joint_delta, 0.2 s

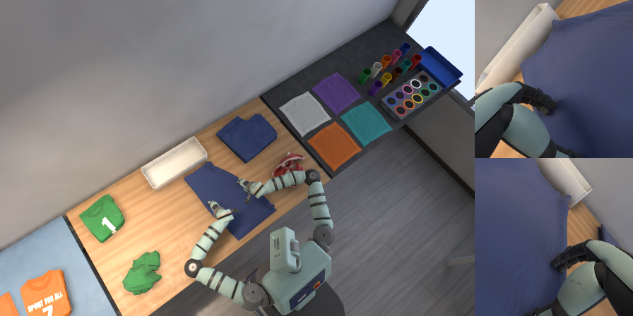R joints 109 59 -83 106 82 -83 102, 629 -109 800, 0 0 -100, 100 3 0, 66, tips 13 0 104, 18 78 105, 3 79 105. L joints 97 54 -66 107 83 -100 108, 622 94 802, 1 0 -100, -100 -2 -1, 66, tips 13 0 104, 18 -79 105, 3 -79 105. Torso joints 82. Base. Camera 230 370 2662, 28 -28 -92, -61 -79 5

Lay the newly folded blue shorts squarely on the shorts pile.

R500500500500500500500501t500500500i500500500m500500500 L499503501501500502497501t500500500i500500500m500499500 B500500500
